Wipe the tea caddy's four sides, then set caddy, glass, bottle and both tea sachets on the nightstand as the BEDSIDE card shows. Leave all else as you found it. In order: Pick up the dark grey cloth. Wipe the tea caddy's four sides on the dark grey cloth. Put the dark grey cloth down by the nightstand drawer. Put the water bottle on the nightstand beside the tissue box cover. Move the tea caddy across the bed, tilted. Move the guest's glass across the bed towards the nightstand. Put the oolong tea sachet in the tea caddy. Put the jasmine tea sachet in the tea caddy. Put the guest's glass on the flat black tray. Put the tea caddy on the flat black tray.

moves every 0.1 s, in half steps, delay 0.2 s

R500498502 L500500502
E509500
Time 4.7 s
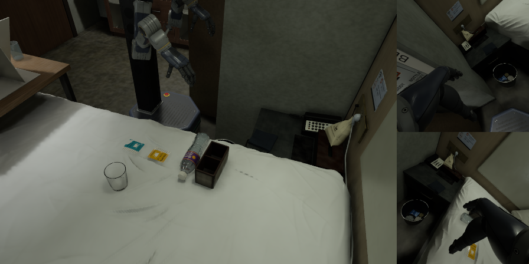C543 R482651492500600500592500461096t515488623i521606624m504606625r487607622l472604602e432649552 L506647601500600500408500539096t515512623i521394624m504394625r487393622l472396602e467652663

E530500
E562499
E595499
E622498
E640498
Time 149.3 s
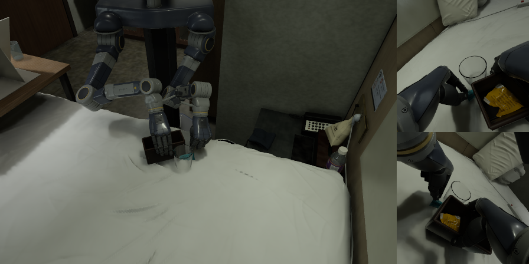C543 R468695438502600493531493405078t516502625i521600626m504590626r487593622l473596607e386671483 L495698435472596491468500595000t513463625i518453624m506456565r490458557l479459552e470694518

hold
Rl500499501 Lt501495498i500502499
Rt501542495r500498500 L502496502m500500499r500500499
L505482503t501500499i499497500m500500501r500500501
Rl500495502 L511464506500500498500t501509500i498487501m500500502r500500502l501500502
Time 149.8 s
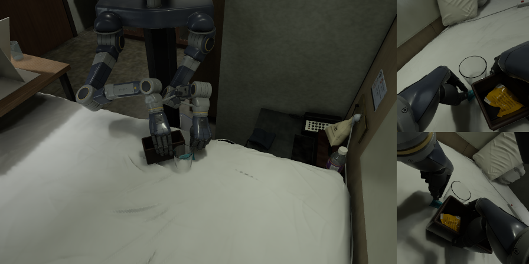C543 R468695438502600493531493405078t514502625i522600626m504590626r487594622l473596606e386671483 L495698435472596491468500595000t513461624i518450625m506457571r490459563l478461557e470694518

Rr500502500l500494502 L518446510501500496500t501515500i498480501m500500504
L522434513501500496500i499483500r500500502
L520440513r500500502l500500501
Rt498542495i500486503r500498500l501498501 L514456509500500498500i499497500
Rr500496500 L509476504t501501500
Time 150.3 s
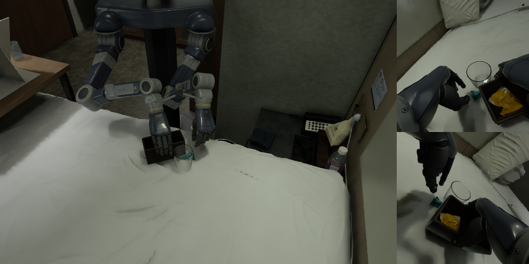C543 R468695438502600493531493405078t517502625i521600626m504589626r488593622l473596607e386671483 L498687436474596491468500595014t514473624i516433626m506457574r490459565l479461559e469689511

L503492503
Rr500503500l500495502
hold
hold
Rr500496500l501496502 Lt500503501i500495501
Lt500514503i500483502
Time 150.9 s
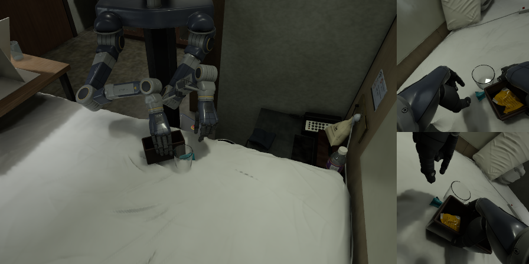C543 R468695438502600493531493405078t515502625i521600626m504590626r487594622l473596607e386671483 L501681437475596491468500595018t515476624i515429626m506457574r490459566l479461559e469686507

Lt500526501i500473500
Rr500503500l500495502 Lt500530498i500472496
Lt500522497i500481496
hold
Rr500498500 Lt500504499
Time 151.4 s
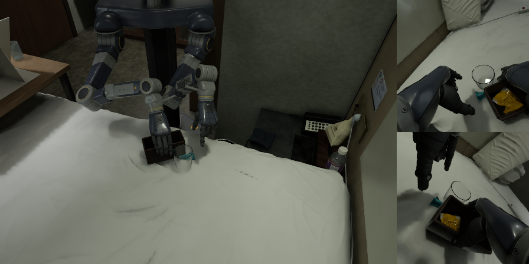C543 R468695438502600493531493405078t515502625i521600626m504590626r488592622l473596606e386671483 L501682437475596491468500595061t515505625i515400626m506457574r490459566l479461559e469686507

Rr500495500 Li500499500
Rr500497500
Rr500503500
hold
L500502502t500493501i500507502
Rt498542495r500496500 L498506500500502500500t500489501i500512502
L496512499t500487501i500514501
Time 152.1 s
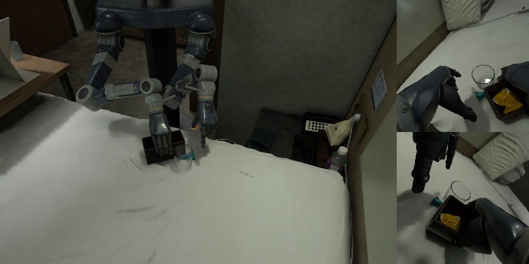C543 R468695438502600493531493405078t515502625i521600626m504590626r487594622l473596607e386671483 L501682437475596491468500595071t515512623i515394624m506457574r490459566l479461559e469686507

L494520499500502500500t500489497i500512495
Rr500504500 L494522499500502502500t500489491i500511489
L494522499500502502500t501487483i501512483e495508511
L494522499500502502500i502510487
Rr500495500 L494522499500504502500t501489490i502510493
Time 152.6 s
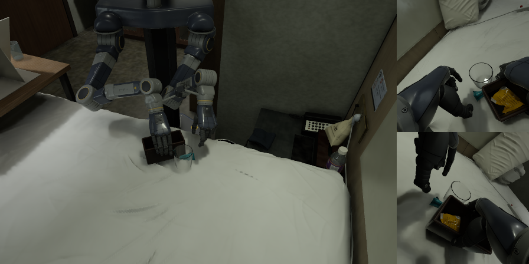C543 R468695438502600493531493405078t515502625i521600626m504590626r487593622l473596606e386671483 L499686436474596492469500595040t515492619i515417618m506457574r490459566l479461559e470688509

L494522499t501489497i501509499
L494522499498502502500t500498499i500501499
Rr500504500 L494524499498502502500t500501500i500502500
L494522499500502502500t500499500i500502500
L492522498500502502500
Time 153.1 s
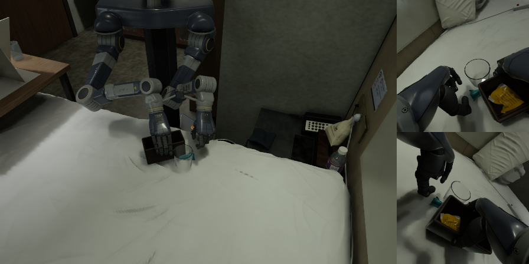C543 R468695438502600493531493405078t515502625i521600626m504590626r487591622l473596607e386671483 L498693436472596492472500596021t517479607i517429607m506457574r490459566l479461559e470691513

Rr500495500 L494522499500502502500t500496500
L496520499500502502500t500498499i500502499
L496516499500502502500t500498500i500501500
Rr500504500 L496512501t500499499i500502499r500500499
L498506502498502500500t500499500i500499500r500501500
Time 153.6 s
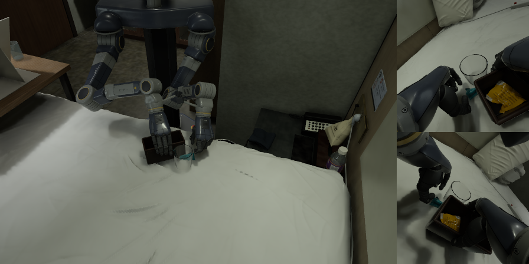C543 R468695438502600493531493405078t515502625i521600626m504590626r487590622l473596607e386671483 L496699435470595492474500596016t517476606i517432607m506457574r490459566l479461559e471694517

L500500502
Rr500495500 L500498502500500500500
hold
L498502500r500499500
Rr500504500l501494502 L496512499
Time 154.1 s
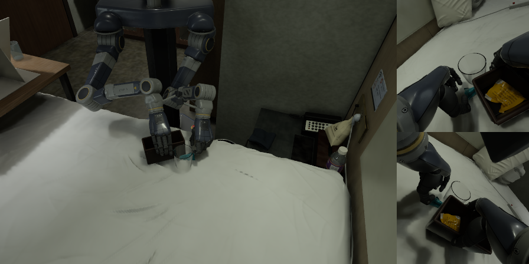C543 R468695438502600493531493405078t515502625i521600626m504590626r487591622l473596607e386671483 L495700435470595492475500597015t517474606i517431607m506457574r490460566l479461559e471695518

L492520498
L490524498
Rt497542495r500495500l501496502 L492524498
L494520499
L496514501
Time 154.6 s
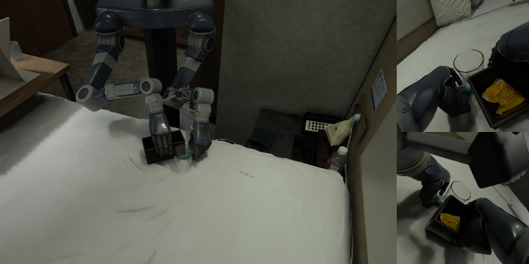C543 R468695438502600493531493405078t516502625i521600626m504590626r487594622l473596607e386671483 L494705434470595492475500597015t517474606i517431607m506457574r490460566l479461559e472697520

Rt496542495r500504500l500495502 L498510502
L498506502
hold
Rr500495500
hold
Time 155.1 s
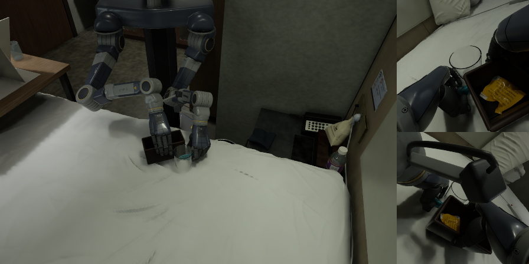C543 R468695438502600493531493405078t515502625i521600626m504590626r487594622l473596607e386671483 L493708434470595492475500597015t517474606i517431607m506457574r490460566l479461559e472698523

Rr500497500 Lt501501501
Rt498542495r500504500 Lt501496501i500504501
hold
Li500505500
Rr500495500 Lt500497500i501505500
Li501505500
Lt500498500i501505500
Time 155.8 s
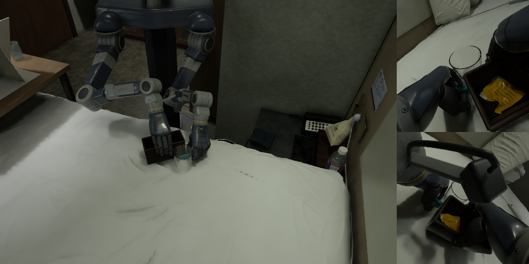C543 R468695438502600493531493405078t515502625i521600626m504590626r487594622l473596607e386671483 L493708434470595492475500597010t518471606i518436608m506457574r490460566l479461559e472698523

Rr500504500 Lt500498500i501505500
Lt500497500i500505500
Lt500496500i500505500
Rr500495500 Lt500496500i500505500
Li501505500
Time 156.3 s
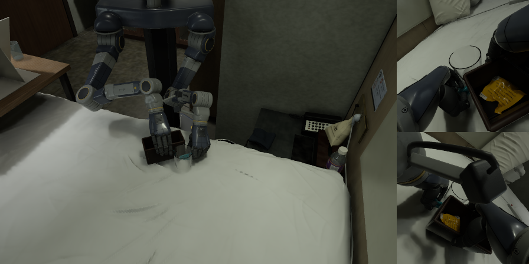C543 R468695438502600493531493405078t515502625i521600626m504590626r487594622l473596607e386671483 L493708434470595492475500597002t518467606i519443608m506457574r490460566l479461559e472698523

Lt500497500i501505499
Rr500504500 Lt500496500i501505499
Lt500500499i500502499
Lt500497498i501504497m500500499r500500499
Rr500496500 Lt500494497i501506496m500500497r500500497l501500497
Lt500493497i501507496
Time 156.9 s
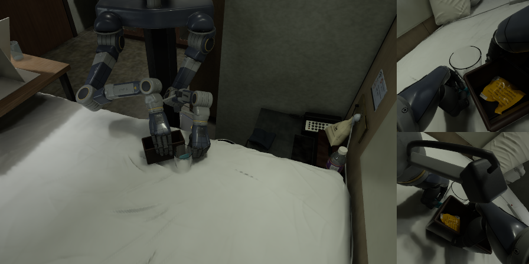C543 R468695438502600493531493405078t515502625i521600626m504590626r487594622l473596607e386671483 L493708434470595492475500597000t518465606i519447608m506457574r490460566l479461559e472698523

Lm500500497r500500497
Rr500503500 Lm500500497r500500497l501500497
Lm500500497
Lm500500497r500500497
Rr500496500 Lm500500497r500500497l500500498
Lm500500497
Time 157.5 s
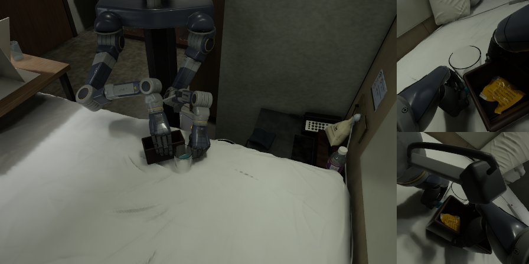C543 R468695438502600493531493405078t515502625i521600626m504590626r487593622l473596607e386671483 L493708434470595492475500597000t518464606i519447608m506457569r490460561l480461555e472698523

Lm500500497r500499497l500499498
Rr500504499l500495502 Lm500500497
Lm500499498l500499499
Lr499499499l500499499
Rr500499500 Lm500499499
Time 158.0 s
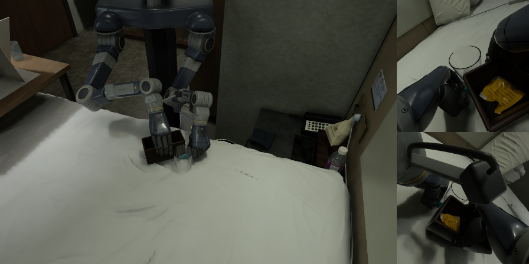C543 R468695438502600493531493405078t515502625i521600626m504590626r487591622l473596607e386671483 L493708434470595492475500597000t518464606i519447608m506456564r491459557l479460552e472698523

Rr500497501 Lr499499499l500499499
Lr500498499
Ri501486503r501500500 Ll500499500
hold
L502498502
L502494502e493492494
L502488500
L502484502
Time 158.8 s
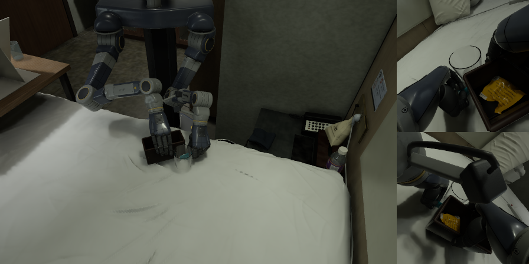C543 R468695438502600493531493405078t515502625i522600626m504590626r488593622l473596607e386671483 L493708434470595492475500597000t518465606i519447608m507455563r490457556l478458551e472698523

L503482503t500497499i501504498
L503480503m500500502r500501501l501501501
L502480502m500500503r500501502l501501502
L502484502r500501502
L502490502r500501502l500501502
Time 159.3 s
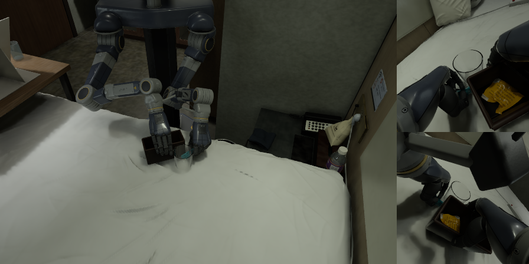C543 R468695438502600493531493405078t515502625i522600626m504590626r488593622l473596607e386671483 L494704434470595492475500597000t517465606i519447609m507455564r490457557l478459551e471696521

Lm500501501
Rt499542495r499500500
L500498502
Lm500500501
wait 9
R496496507504500501500
R495494515509500504500
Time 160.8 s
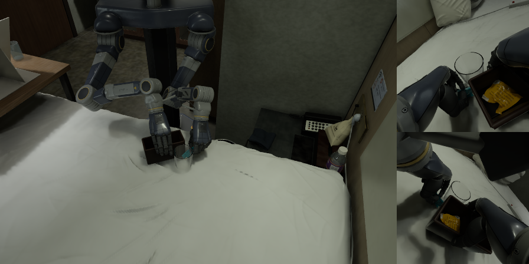C543 R468695438502600493531493405078t515502625i522600626m504590626r487593622l473596607e386671483 L494702434470595492475500597000t517465606i519447609m507456567r490459559l478460554e471695519

R494492517509500504500 L502490502
R494494517509500504500 L505482503
R494496517 L507474504
R495496515 L509468504
R494496511500498500500t500543495i500486503e490496500 L511466506
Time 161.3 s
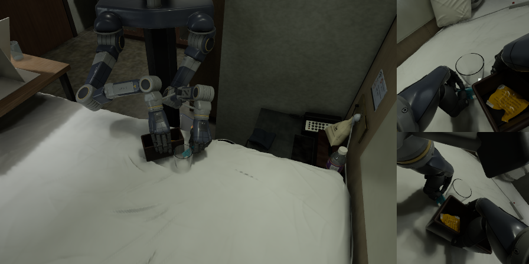C543 R467694441500600500531500405078t515502625i522600626m504590626r487593622l473596607e386670483 L494700434470595492475500597000t517465606i519447609m507456567r490459559l478460554e471695518

R491496504502492500500 L511468506500498500500
R484496490500478500500 L511472505500492500500
R475498476498466500500 L511474505500488500500
R470500469500460498500 L511478506500488498500
R470498469500458498500 L511478506500486498500
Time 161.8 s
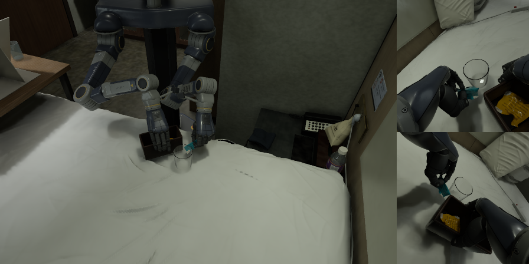C543 R464694442499600501538501408078t515502625i522600626m504590626r487593622l473596607e383669483 L497692435470595491472500596000t517465606i519447609m507456567r490459559l478460554e470691513

R470498469498456498500 L511478506500486498500
R470498467498456500500 L509476506500486498500
R470498467498456500500e479488502 L511476506500486498500
R472498467498456498500e486486499 L511478506500486498500
R470498469498458498500 L511478506500486498500
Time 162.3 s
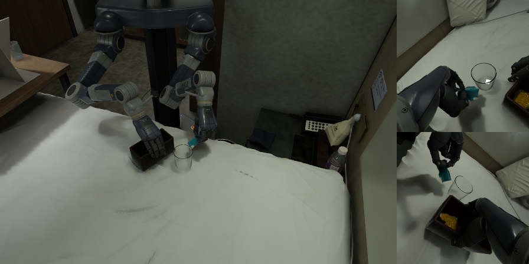C543 R456694433500600501571501430078t515502625i522600626m504590626r487593622l473596607e374670487 L500686436473596488460500592000t517465606i519447609m507456567r490459559l478460554e469689511

R473500472498460500500 L511476506502486498500
R482504480498472500500 L513470507502486498500
R490508490498486500500 L513466507500486498500
R494510499 L513468507500488498500e491478484
R498508502500498502500 L511474506502490498500
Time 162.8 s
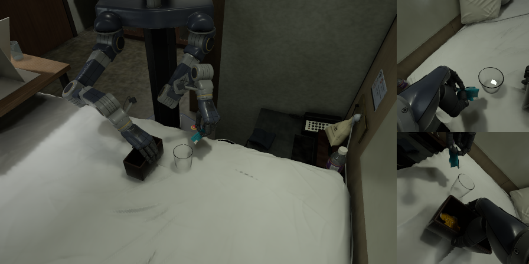C543 R449695425501600500592499460078t515502625i522600626m504590626r487593622l473596607e372667486 L503680437477596486448500585000t517465606i519447609m507456567r490459559l478460554e467685508

L505484503
R502500502500500500500 L502494500500498498500
hold
L500500502
hold
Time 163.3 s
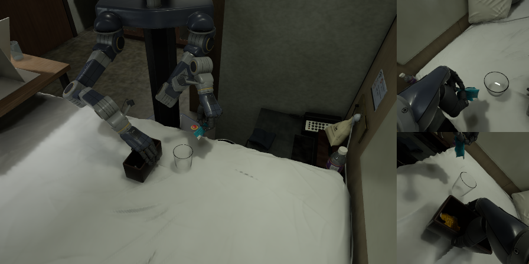C543 R448697425501600499593499462078t515502625i522600626m504590626r487593622l473596607e372668486 L506674438479597485442500581000t517465606i519447609m507456567r490459559l478460554e466681505

hold
L502500502
L502502500
hold
hold
hold
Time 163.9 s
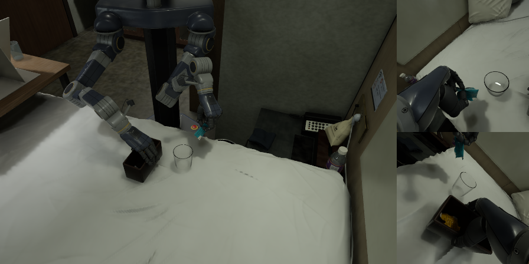C543 R448697425501600499593499462078t515502625i522600626m504590626r487593622l473596607e372668486 L506675438479597485442500581000t517465606i519447609m507456567r490459559l478460554e466682506

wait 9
R500500500t499530498i500490502m500495499l500497501
Rt499509501i500497501m500498500l500499500
Rt500499500i500501500m500501500r500501500l500501500
Rt500499500m500503500r500503500l500501499
R500500502t500499500m500504500r500504500l500502499
Rt499497501i500501500m500506500r500506500l500503499
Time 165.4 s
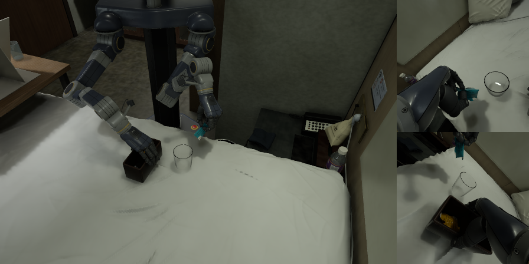C543 R449697425501600499593499462081t516499625i522601626m504590626r487593622l473597606e372668486 L506675438479597485442500581000t517465606i519447609m507456567r490459559l478460554e466682506

Rt499493500i500503499m500511500r500508500l499503498
Rt499494499i499504499l499505497
Rt500497499i499504499m500506499l499504498
Rt500498499l500501500
R502496502i500501500l500499501
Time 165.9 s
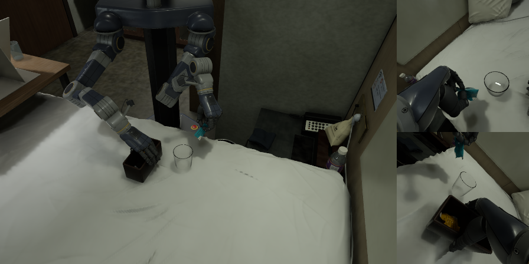C543 R448697425501600500593499462096t515490624i522604625m504602626r487603622l473600604e372668486 L506675438479597485442500581000t517465606i519447609m507456567r490459559l478460554e466682506

R502486502t500501500l499500500
R500472502l499501500
R498452502i500499500 L498498502
R490440498500502500500t500501501i500498501 L492498500
R468438489500506500500e486464491 L474496496503500497500
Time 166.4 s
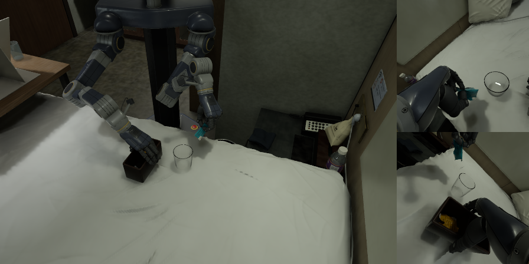C543 R448694425501600500593499462096t515489623i521605624m504604625r487603622l472601604e372666485 L506675438479597485442500581000t517465606i519447609m507456567r490459559l478460554e466682506

R441446481500510500500e472466498 L453492490506502493500
R416454473500514500500 L430490483506504489500
R399460468500516500500 L418490480509502488500
R391464464500518502500 L413488479509502486500
R391464464502520502500e467472511 L411488476509504486500
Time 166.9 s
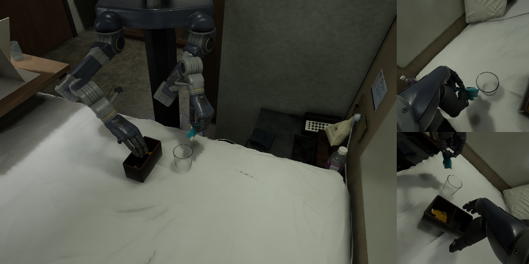C543 R436679421501600500590499456096t515490624i521603625m504604625r487603622l472602603e367659485 L496674436484598489443500582000t517465606i519447608m507456567r490459559l478460554e463681507

R391464464502520500500e467464509 L411488476509504488500t501495498i501505497m500500499
R393464464500518502500 L413488479509502488500m500499498r500499499l500499499
R402468468500516502500 L417492478509502488500t501494497i501506496m500500497r500499498l500499498
R418472474500514502500 L422494475506504491500t501493497m500499497
R445480482500510502500 L431500470503502495500i501507496r500499498
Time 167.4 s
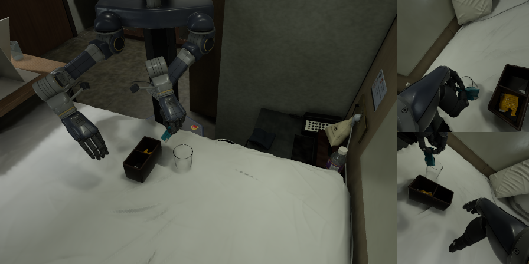C543 R406670411500600500580500441096t515490624i521603625m504604625r487603622l472602603e357651488 L472671430497600498445500583000t517465606i520447608m507456566r490458559l478460553e456675508

R471488492 L440506466l500499499
R490494498500502500500 L447510464500500500500
L449512462
L453512463
L458510466
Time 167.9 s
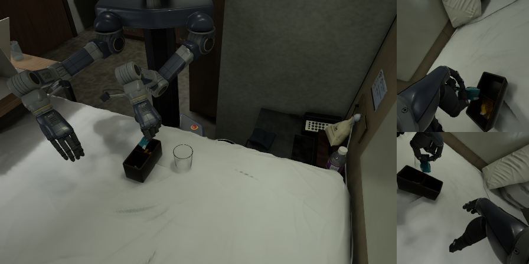C543 R392666406500600500576500435096t515490624i521603625m504604625r487603622l472602603e356647489 L453672421503600502446500584000t517465606i521448608m507455563r490457556l478458551e453666505

L468508477
R502498502 L480504487
L491500494t501494497i500506496
Lt500496498i499504498
Lm500501501r500501501l501501501
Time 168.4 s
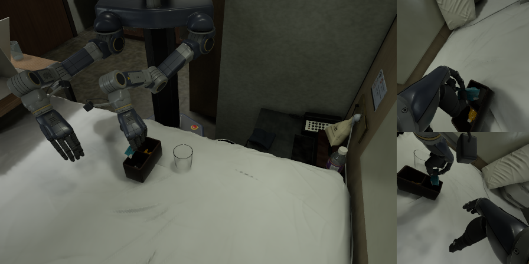C543 R392666406500600500575500434096t515490624i521603625m504604625r487603622l472602603e356647489 L443675414503600502446500584000t517465606i521448608m507455563r490457556l478458551e453658501

Lm500501502r500501502l501501502
Lm500501503l501501502
hold
L503498503r500500501
R504498501 Ll500500501
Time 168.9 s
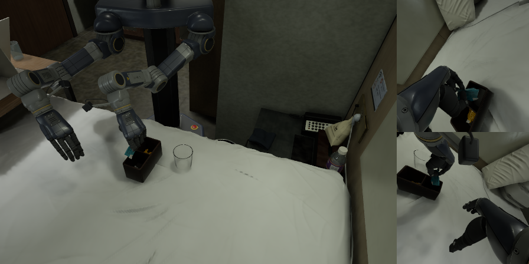C543 R392666406500600500575500434096t515490624i521603625m504604625r487603622l472602603e356647489 L442675413503600502446500584000t517465606i519447608m507456565r490458558l479459553e453658501

Lm500500501
hold
hold
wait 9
L502512502500502500500e497504505
L503528503500504500500
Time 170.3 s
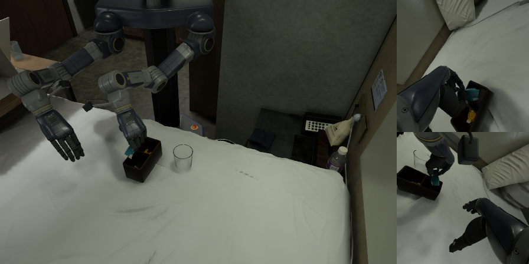C543 R392665406500600500575500434096t515490624i521603625m504604625r487603622l472602603e356647489 L442675413503600502446500584000t517465606i519447609m507456567r490458559l478459554e453658501

L503538503500506500500
L502542502
L502540502500502500500
L502536502
L502534502
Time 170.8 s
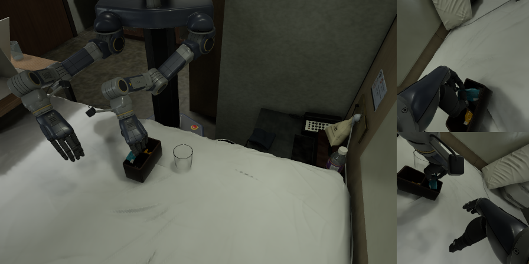C543 R392665406500600500575500434096t515490624i521603625m504604625r487603622l472602603e356647489 L443682413503600502448500586000t517465606i519447609m507456567r490458559l478459554e453663503

L502532502
L502528502
L502520502
L502512502
hold
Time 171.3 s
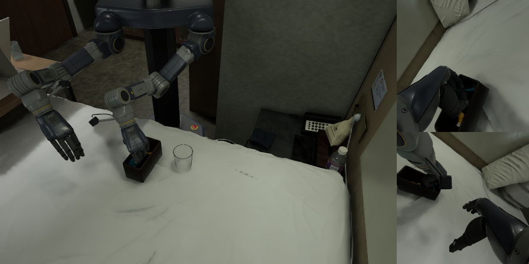C543 R392665406500600500575500434096t515490624i521603625m504604625r487603622l472602603e356647489 L443692413503600502449500586000t517465606i519447609m507456567r490458559l478459554e455668505

hold
Lt501495498i501505497m500499499r499500499l500500499
Li501506497m500499498r499500498
Lt501494497i501506496m500500497r500499498l500499498
Lt501493497i501507496m500500497r500499498
hold
Lm500499499l500500499
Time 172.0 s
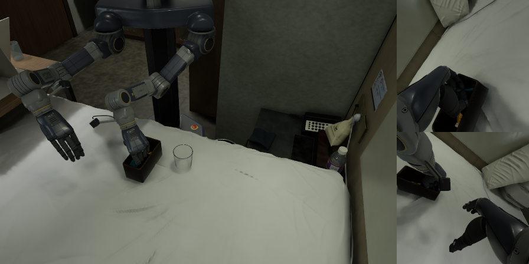C543 R392665406500600500575500434096t515490624i521603625m504604625r487603622l472602603e356647488 L443693413503600502449500586000t517465606i519447608m507456564r490457557l478459552e455668505

Lr500500499
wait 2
L502498502
L502494502t501495498i501504497m500501502r500500501l501501501
Lt501501501i500496499m500502504r500501504l501501504
L502492502t501505500i499489499m500503508r500502508l500501505
L502486502t501507502i499488500m500500508r500501505l501502507
L502476502t500506501m499500506
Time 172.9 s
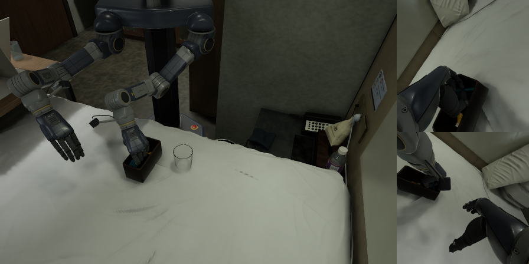C543 R392666406500600500575500434096t515490624i521603625m504604625r487603622l472602603e356647488 L443693413503600502449500586000t517464606i519447608m507456565r490458557l478459552e455668505

L502462502t500502500i499497500m499499504r500500502
L502448502t500500499l500500501
L507442504r500500502
L517442508r500500502
L540454515500498500500e498494500
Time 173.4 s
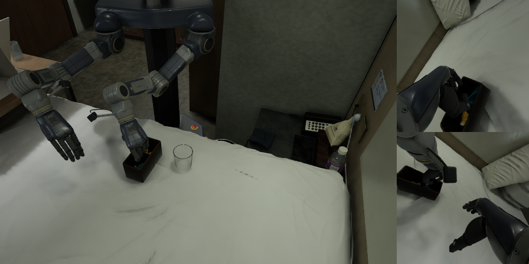C543 R392665406500600500575500434096t515490624i521603625m504604625r487603622l472602603e356647489 L442685414503600502449500586010t518471607i517435608m506457574r490459564l479461559e454664503

L564470524r500501501e502516509
L585486533500498502500
L600496538500496502500
L608500540500496502500
L606498540498498502500
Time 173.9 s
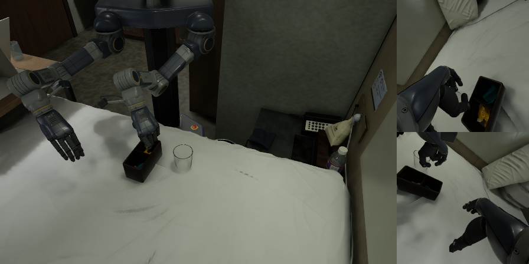C543 R392665406500600500576500434096t515490624i521603625m504604625r487603622l472602603e356647489 L455674418502600501448500585010t518471607i517435608m506457574r490460566l479461559e454666504

L600498538500498502500
L591500534500496500500e517520498
L568500525
L543500518500498500500
L523498509
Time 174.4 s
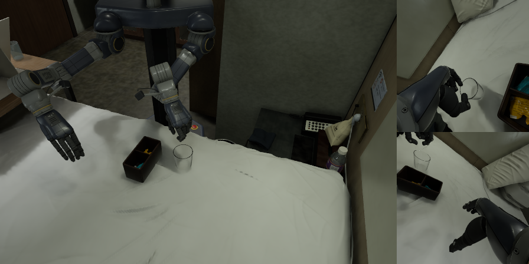C543 R392666406500600500575500434096t515490624i521603625m504604625r487603622l472602603e356647489 L483674427500600500445500584010t518471607i517435608m506457574r490460566l479461559e460676506

hold
hold
hold
L502498502t500501501i500499502m500500501
Lt500507509i499491511m500499511
Lt501522517i501477517m499488533
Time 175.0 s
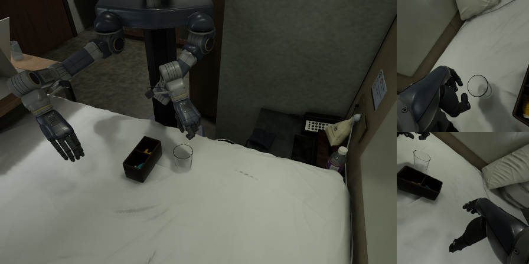C543 R392665406500600500575500434096t515490624i521603625m504604625r487603622l472602603e356647488 L489674429500600500445500583010t518471607i517435608m506457574r490460566l479461559e462677505

Lt500531516i504467513m498458547
Lt498532507i504473505m501445538
Li505487500m502451516
Lt498510498i504494499m502473502
hold
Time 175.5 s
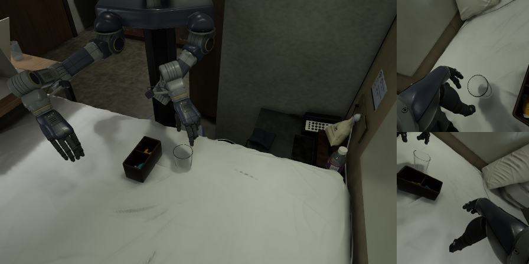C543 R392665406500600500575500434096t515490624i521603625m504604625r487603622l472602603e356647488 L489674430500600500445500583076t518502625i520400625m504421623r490460566l479461559e462677505

hold
hold
L498508491t499497501i500503501m500503500
L494518480t500493502i500502501m500501500
L490532471t500489503i500503501m500503500r500499498l500499498
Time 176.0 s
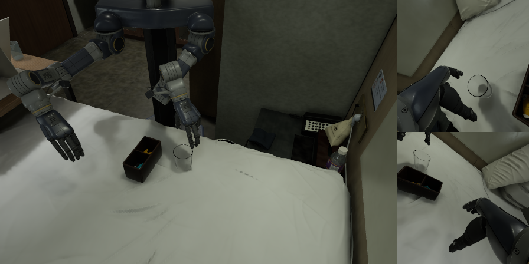C543 R392665406500600500575500434096t515490624i521603625m504604625r487603622l472602603e356647488 L489674430500600500445500583096t516512623i524394624m506394625r490460566l479461559e462677505

L487540466t500499500r500499500l501500500
L490542473t500503499r500500501l500500501
L495540487
L498538498
L500534500
